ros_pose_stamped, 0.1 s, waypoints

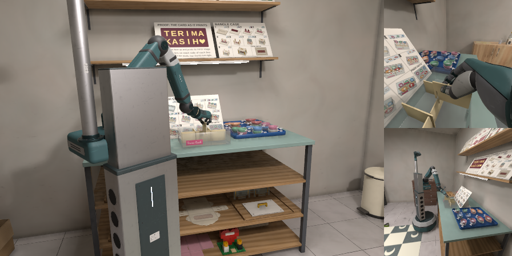R 192 -615 131, 53 -43 -73, -52 -85 12, 0, tips 15 39 123, 20 51 124, 2 51 125. Base. Camera -1002 526 466, 74 -64 -22, -66 -75 -3
pose: {position: {x: 0.1921, y: -0.6149, z: 0.1313}, orientation: {x: 0.901, y: -0.231, z: 0.335, w: 0.153}}
gripper: {position: 0.0000}
thumb: {thumb_x: 0.0152, thumb_y: 0.0393, thumb_z: 0.1234}
index: {index_x: 0.0201, index_y: 0.0514, index_z: 0.1243}
middle: {middle_x: 0.0020, middle_y: 0.0506, middle_z: 0.1247}
base: {forward: 0.0000, left: 0.0000, turn_left: 0.000}

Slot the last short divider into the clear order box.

pose: {position: {x: 0.1910, y: -0.6149, z: 0.1239}, orientation: {x: 0.901, y: -0.230, z: 0.336, w: 0.153}}
thumb: {thumb_x: 0.0184, thumb_y: 0.0649, thumb_z: 0.1112}
index: {index_x: 0.0199, index_y: 0.0356, index_z: 0.1162}
middle: {middle_x: 0.0044, middle_y: 0.0413, middle_z: 0.1195}
base: {forward: 0.0001, left: 0.0000, turn_left: 0.000}
